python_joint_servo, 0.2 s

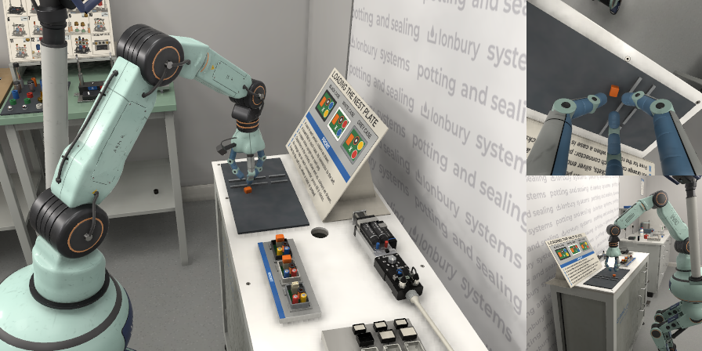R joints -38 23 97 -8 53 -48, 386 304 62, -1 0 -100, 1 100 0, 25, tips 0 -21 146, 18 11 146, -18 10 146. Torso joints 200. Base. Camera 185 -920 845, 17 83 -53, 98 -20 0
arm.servo_j([-0.656, 0.398, 1.685, -0.137, 0.925, -0.831])
arm.gripper.move(0.025)
arm.move_thumb(0.000, -0.021, 0.146)
arm.move_index(0.018, 0.011, 0.146)
arm.move_middle(-0.018, 0.010, 0.146)
torso.move(0.200)
base.move(0.000, 0.000, 0.000)

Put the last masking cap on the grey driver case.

arm.servo_j([-0.655, 0.398, 1.685, -0.136, 0.924, -0.832])
arm.gripper.move(0.026)
arm.move_thumb(0.000, -0.022, 0.146)
arm.move_index(0.019, 0.011, 0.146)
arm.move_middle(-0.019, 0.011, 0.146)
